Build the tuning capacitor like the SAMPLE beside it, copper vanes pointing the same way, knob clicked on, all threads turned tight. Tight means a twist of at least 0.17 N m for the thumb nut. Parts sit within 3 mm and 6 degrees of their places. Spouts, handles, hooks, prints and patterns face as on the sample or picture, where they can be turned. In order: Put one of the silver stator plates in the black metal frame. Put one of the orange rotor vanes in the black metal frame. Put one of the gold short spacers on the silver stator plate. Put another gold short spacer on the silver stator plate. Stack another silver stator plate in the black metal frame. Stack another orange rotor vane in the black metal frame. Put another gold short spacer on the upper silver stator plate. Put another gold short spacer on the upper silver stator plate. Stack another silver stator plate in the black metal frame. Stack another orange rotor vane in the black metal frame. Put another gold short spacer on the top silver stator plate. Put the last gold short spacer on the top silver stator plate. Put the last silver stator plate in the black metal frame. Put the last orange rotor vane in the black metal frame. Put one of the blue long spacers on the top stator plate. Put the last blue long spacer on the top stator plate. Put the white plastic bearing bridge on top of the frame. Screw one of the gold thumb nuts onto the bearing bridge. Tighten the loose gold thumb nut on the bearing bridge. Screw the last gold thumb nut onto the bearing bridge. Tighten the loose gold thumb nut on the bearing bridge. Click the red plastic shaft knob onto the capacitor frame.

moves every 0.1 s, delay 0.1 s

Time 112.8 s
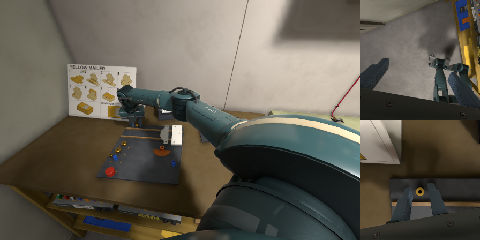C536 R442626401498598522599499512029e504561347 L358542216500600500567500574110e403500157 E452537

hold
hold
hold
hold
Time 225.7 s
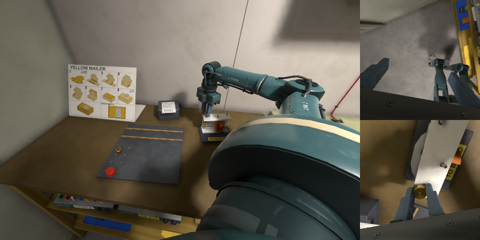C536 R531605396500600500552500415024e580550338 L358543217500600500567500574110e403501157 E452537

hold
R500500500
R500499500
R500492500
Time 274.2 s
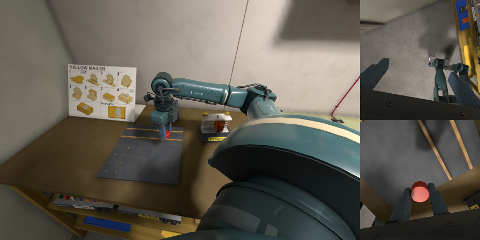C536 R490603361500600499543501591031e564557347 L358543216500600500567500574110e402501157 E452537

R550491528
R550490528500501500500
R550491527
R550491527500501500500
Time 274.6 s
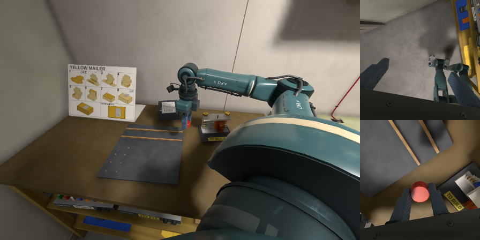C536 R514599374500600499544501590031e579548339 L358543216500600500567500574110e403501157 E452537

R550492527
R550493527501501499500
R549495527
R544498524500501500500
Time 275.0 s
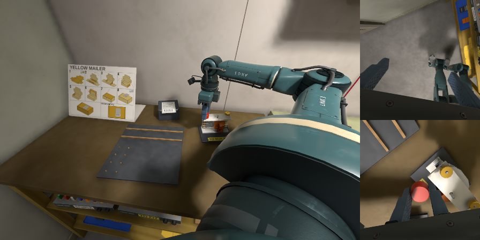C536 R533596384500600499545500589031e587540332 L358543216500600500567500574110e402501157 E452537

R538502520
R526506514
R514507508
R505506503
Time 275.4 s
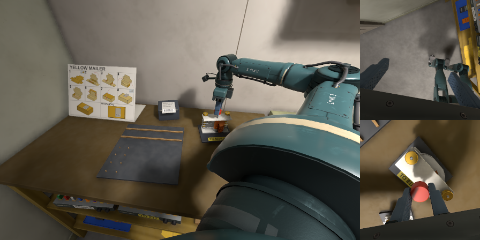C536 R545598390500600499545501589031e589538330 L358543216500600500567500574110e402501157 E452537

hold
hold
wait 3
R499500500
hold
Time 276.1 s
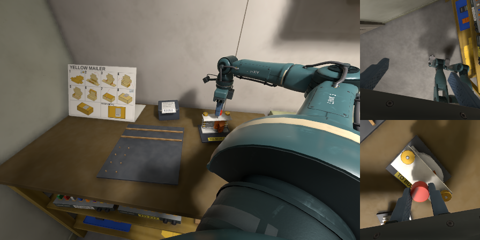C536 R545599390500600499545501589031e589538330 L358543216500600500567500574110e403501157 E452537

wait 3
R500501500
R500503500
R500504500
R500505500
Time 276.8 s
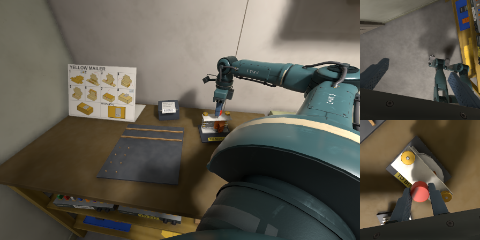C536 R545600390500600499545501589031e589538330 L358543216500600500567500574110e403501157 E452537

R500505500
R500505500
R500505500
R499505500
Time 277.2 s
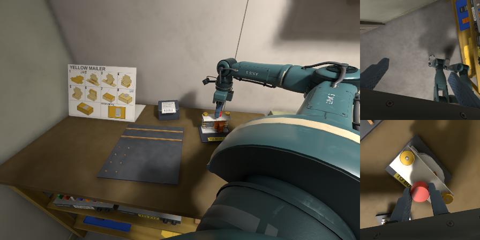C536 R545602390500600499545501589031e589538330 L358543216500600500567500574110e402501157 E452537

R499504500
R499504500
hold
hold
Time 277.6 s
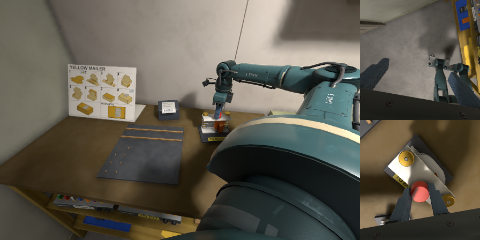C536 R545603390501600499545500589031e589538330 L358543216500600500567500574110e402501157 E452537

R499503500
R499505500
R499508500
R499511500
R499513500
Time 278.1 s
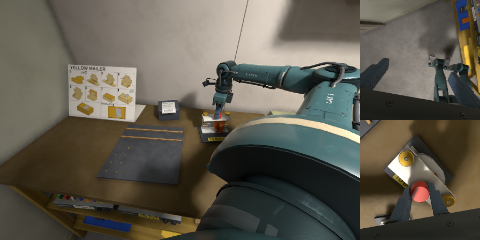C536 R545603390500600500546500589031e589538330 L358543216500600500567500574110e403501157 E452537

R499515500
R499515500
hold
R499516500
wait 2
R499513500
R499509500
